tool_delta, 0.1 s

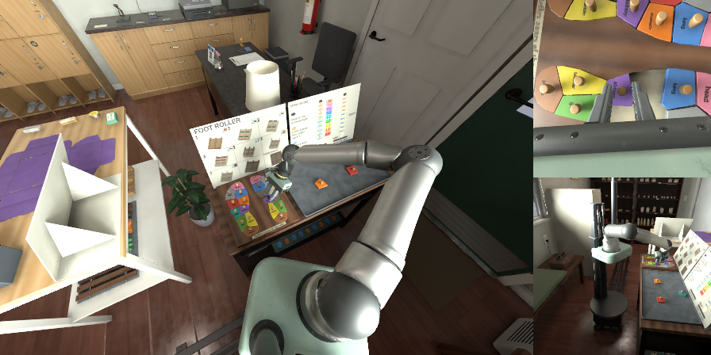R 10 687 399, -38 88 -29, -60 0 80, 25. Base. Head 10 54. Camera 732, 0 81 59, 100 0 0

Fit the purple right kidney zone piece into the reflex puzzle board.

R500500500500500500501 B500500500
